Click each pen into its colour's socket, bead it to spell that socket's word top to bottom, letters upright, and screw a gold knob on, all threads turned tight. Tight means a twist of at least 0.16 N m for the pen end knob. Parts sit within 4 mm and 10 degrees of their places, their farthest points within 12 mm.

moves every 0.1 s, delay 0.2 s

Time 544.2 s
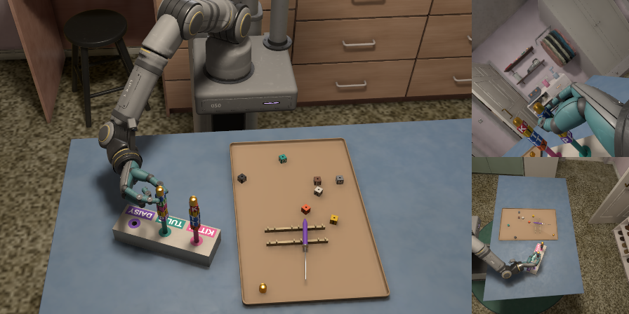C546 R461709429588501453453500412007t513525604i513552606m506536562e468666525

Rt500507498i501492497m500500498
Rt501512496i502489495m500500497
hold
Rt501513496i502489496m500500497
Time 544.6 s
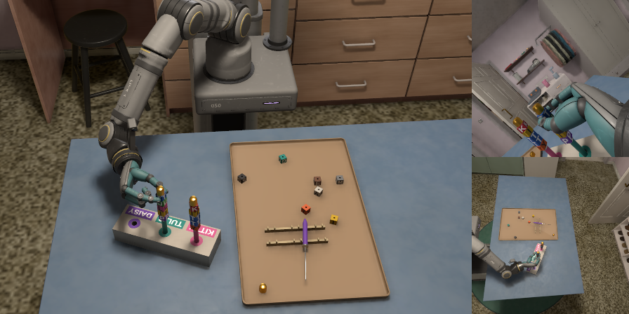C546 R461709429588501453453500412005t513525604i513550606m506536562e468666525

Rm500500497
hold
Rm500500497
hold
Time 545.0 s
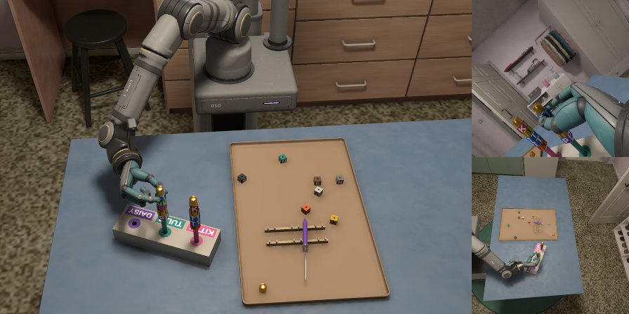C546 R461709429588501453453500412004t513526604i514550605m506536558e468666525

hold
R500498500m500500498
R499496500500499499500
R499498500
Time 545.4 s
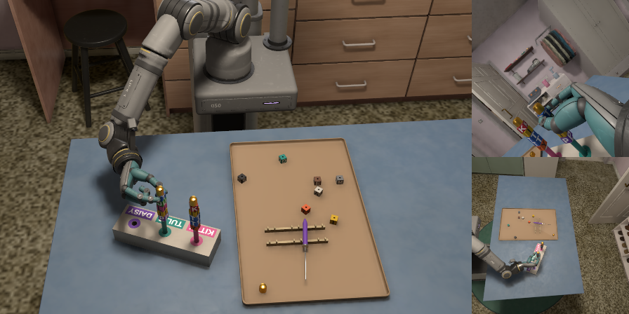C546 R461709429588501453453500412004t513526604i514550605m506536555e468666525

R499502500m500501499
R500504500500500500500
hold
hold
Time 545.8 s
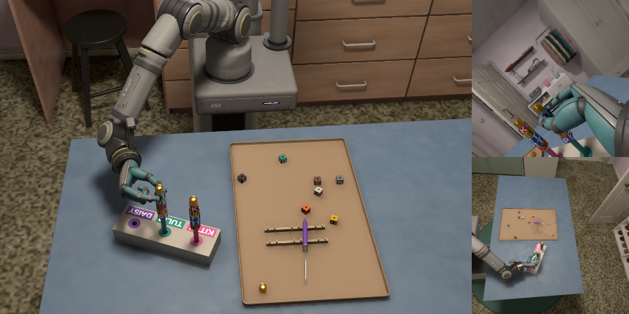C546 R461708429589500454454500411005t513526604i514550605m506537553e468666525

hold
R500501499t502516495i502485494
R500501498t504526489i505475487
Rt505534482i507467480
hold
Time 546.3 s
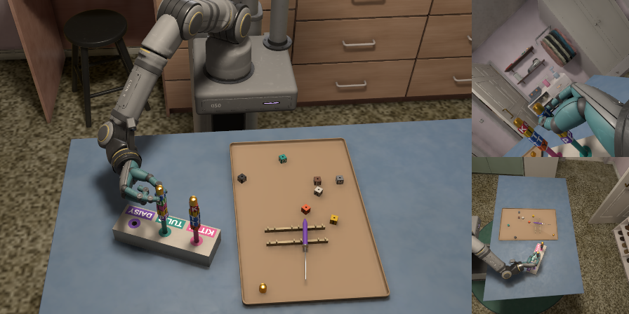C546 R461708429588500453453500412004t513527604i513550605m506537553e468666525

hold
Ri507467480
hold
hold
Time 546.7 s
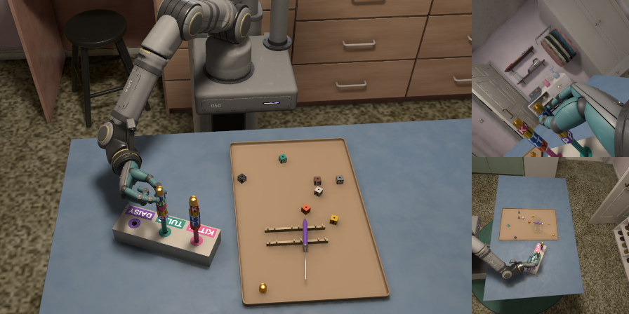C546 R461708429588500453453500412003t513528604i513549605m506537553e468666525

R499503500
R499504500
hold
R500503500
